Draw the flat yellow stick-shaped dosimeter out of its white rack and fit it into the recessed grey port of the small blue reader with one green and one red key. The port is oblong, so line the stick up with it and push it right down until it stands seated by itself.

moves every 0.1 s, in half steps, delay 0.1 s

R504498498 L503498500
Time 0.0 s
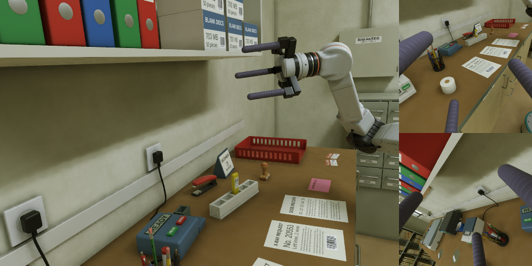C513 R525508438401507487488508599116e643569495 L546561287480507598597491521116e649516224

R505508504497502497500
R505522515494506492500
R506548532489514485500
R510576549482522479500
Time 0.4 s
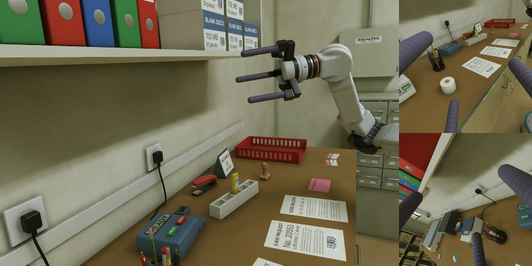C513 R526512441401511490492512599116e644570495 L546561287480507598597491521116e649516224

R516594561477526475500
R519602567477530472483
R519604567477532472500
R520604565477534475467 L503498497
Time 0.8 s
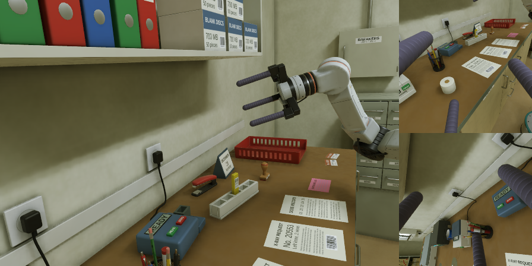C513 R528534454405530507515528595111e650576495 L546561287480507598597491521116e649516224

R522604567479536476500
R522604567479538476482
R522602567480540477500
R519602567482542479500
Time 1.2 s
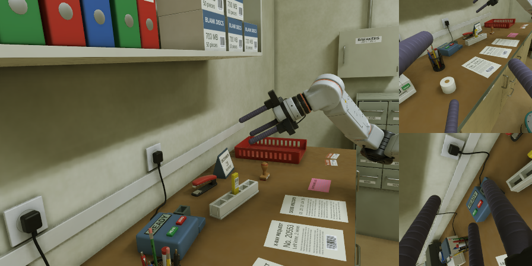C513 R532557469416549525546538581066e656581495 L546561287480507598597491521116e649516224

R513600567483542480500
R509600566485540484500
R505590558486538485500
R502574549489534488500
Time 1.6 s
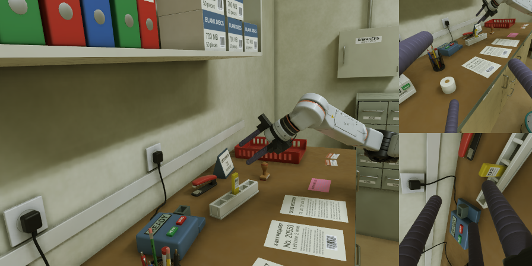C513 R535580484434563541573539557066e658581495 L546561287480507598597491521116e649516224

R501550535494524492500
R502532523497516495500
R501516511498510496500
hold
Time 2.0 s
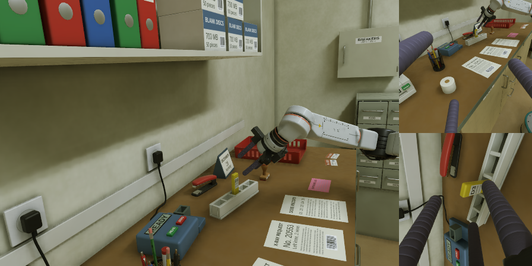C513 R534591492446569548583536542066e656578495 L546561287480507598597491521116e649516224

hold
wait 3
R504496498
R505494497
hold
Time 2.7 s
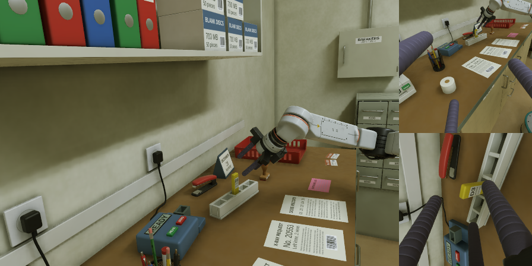C513 R534591492446569548584536541066e655577496 L546561287480507598597491521116e649516224

hold
R500498500
R495506503
R486518509
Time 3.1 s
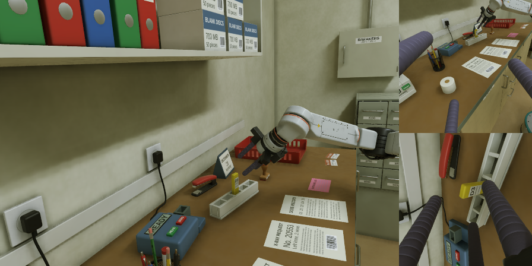C513 R534591492446569548584536541066e655577496 L546561287480507598597491521116e649516224

R473536519500498500500
R461548527502496501500
R459550528
R466542526
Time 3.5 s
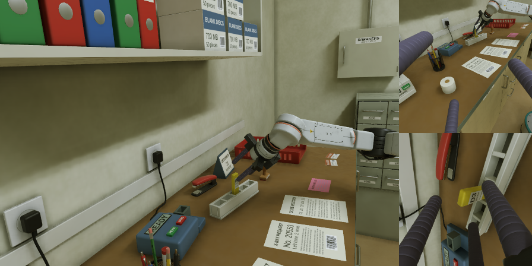C513 R528599496446569548583536542066e653578495 L546561287480507598597491521116e649516224

R473530522
R481522515
R489512509
R495506506
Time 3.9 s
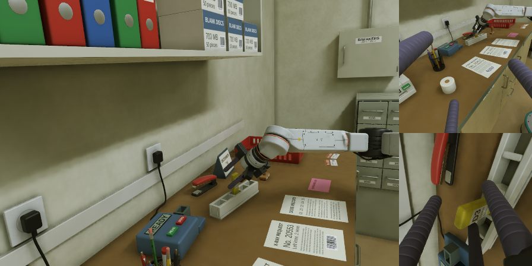C513 R521607501446569548583536543066e650577495 L546561287480507598597491521116e649516224

hold
hold
hold
R504498498500500500460
R503498500500500500460
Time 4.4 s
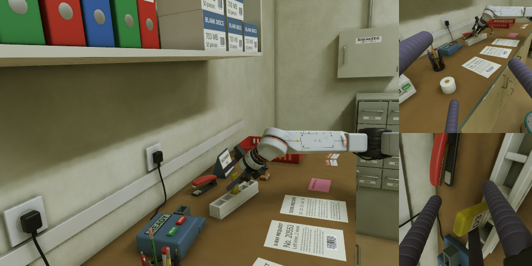C513 R520608502445569548583536543066e650577495 L546561287480507598597491521116e649516224

R501496498500500500460
R501496498500500500460
R503496497500500500490
R504496498500500500490
R503490500499500502490
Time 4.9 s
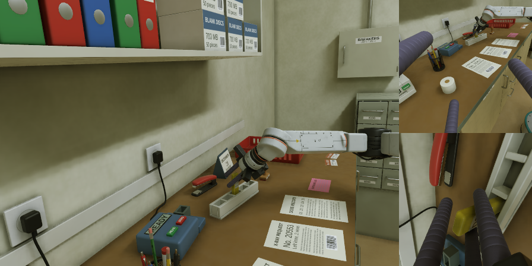C513 R520609502446569548583536543036e650577495 L546561287480507598597491521116e649516224

R503482500
R501464498
R503442497
R500426494501498498500
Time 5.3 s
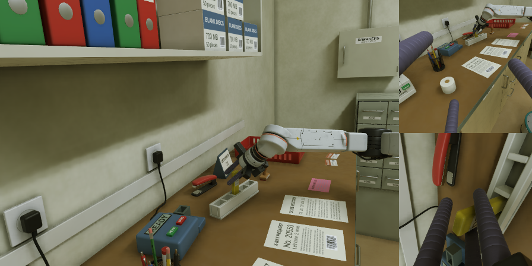C513 R520605502445569547583537543036e650576495 L546561287480507598597491521116e649516224

R494416492501494498500
R473420479500492500500
R446436458500488500500
R425458443502484501500
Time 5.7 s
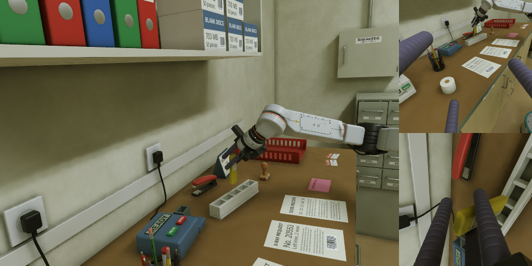C513 R517589499444569545581536546036e645571495 L546560287480507598597491521116e649516224

R416480435502480501500
R413492432499478502500
R413496432499478502500
R414500431499478502500
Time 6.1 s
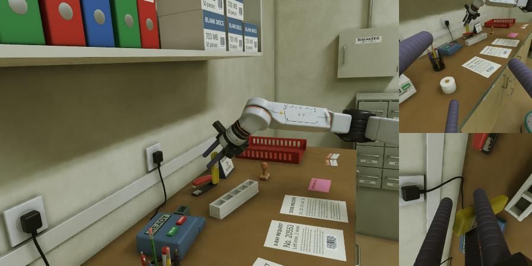C513 R499583486439569537574536557036e631557492 L546561287480507598597490521116e649516224

R414502431499478502500
R421506436499482502500e432456456
R431508445500486503500e440472459
R449508458500490503500
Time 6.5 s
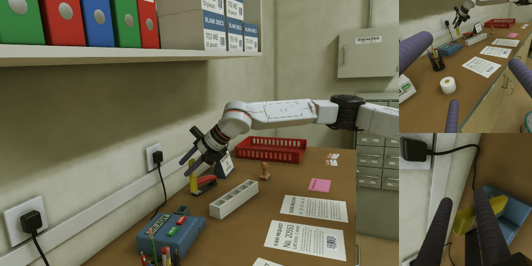C513 R480584472434570528566536567036e616544484 L546561287480507598597491521116e650516224

R470504474499494502500
R488502487
R497498495
hold
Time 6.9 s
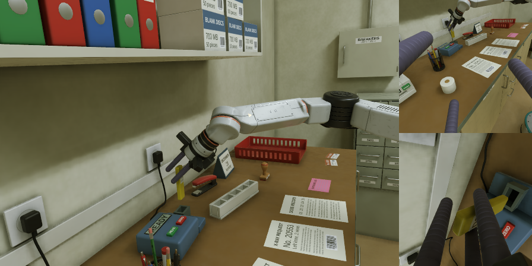C513 R472586465432569524562536570036e610542479 L546561287480507598597491521116e650516224

hold
hold
R503506500
R504516501
R504526501502502501500
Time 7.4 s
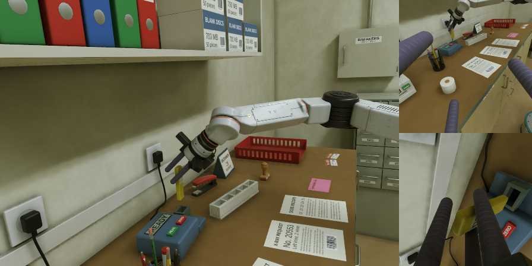C513 R471587465432569524562537570036e609542478 L546561287480507598597491521116e650516224

R503532500
R503534500
R503532500
R503530500
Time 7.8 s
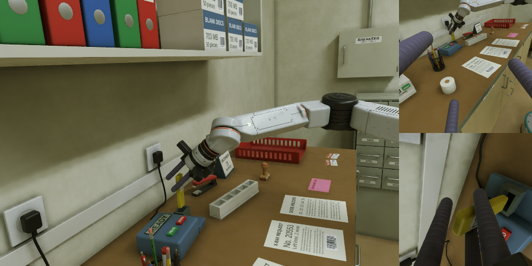C513 R471594465432569525562536569036e609543478 L546561287480507598597491521116e650516224

R504530498
R504528498
R501522498
R501516498
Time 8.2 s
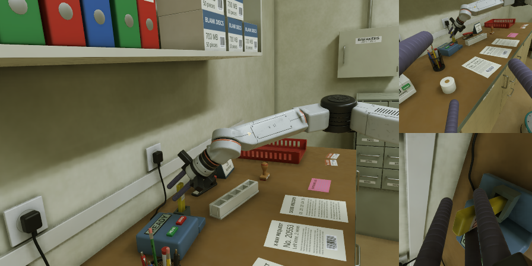C513 R471602466432569525562536569036e609545478 L546561287480507598597491521116e650516224

R504512498
R504506498
hold
R503506500
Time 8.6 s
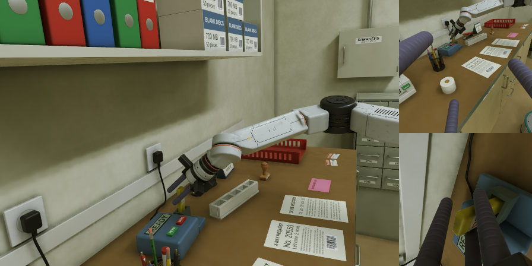C513 R471604465432568525562536569036e608546478 L546560287480507598597491521116e650516224

hold
hold
R501498498500500500500
hold
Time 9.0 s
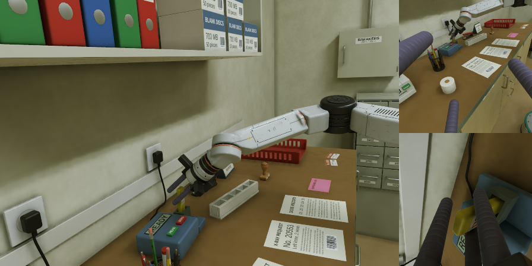C513 R471604465432569525562536570036e608546478 L546561287480507598597491521116e649516224

hold
hold
R503496500
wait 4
R503496497500500500530
hold
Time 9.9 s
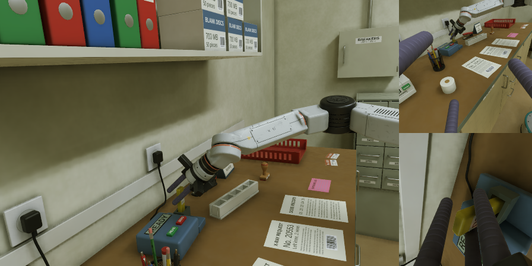C513 R471604465432569525562536569036e608546478 L546561287480507598597491521116e650516224

hold
R503496500
hold
hold
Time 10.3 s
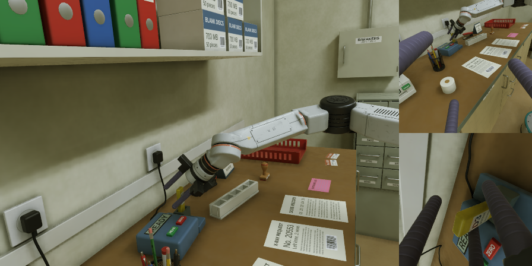C513 R471604465432569525562536569066e608546478 L546561287480507598597491521116e650516224

R508494497
R518488495500502500500
R530470489
R546448484
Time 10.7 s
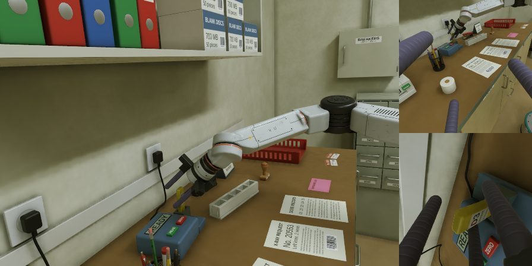C513 R473603465432569525563536569066e609546479 L546561287480507598597491521116e650516224

R555430479500500500529
R559426478
R555430479500500500540
R547440483501500498540
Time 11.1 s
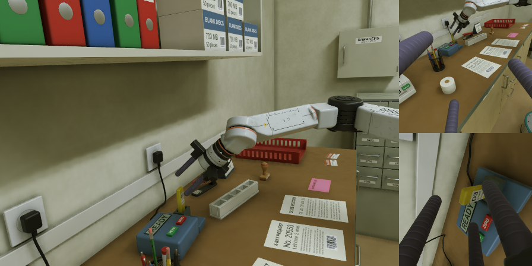C513 R483590461432569525563537569073e617546485 L546560287480507598597491521116e650516224

R536454486501500498517
R523468488
R512482495
R507492498
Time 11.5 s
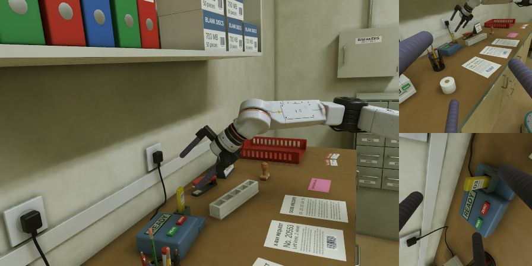C513 R491580458432569526562536569116e621547487 L546561287480507598597491521116e649516224

hold
hold
hold
hold
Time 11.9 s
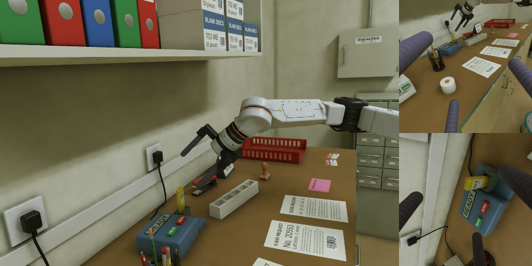C513 R492580458432569526563536569116e622547487 L546561287480507598597491521116e649516224

hold
hold
hold
hold
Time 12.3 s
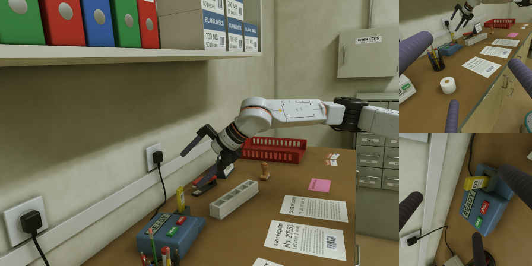C513 R492580458432569526563536569116e622547487 L546561287480507598597491521116e650516224

done
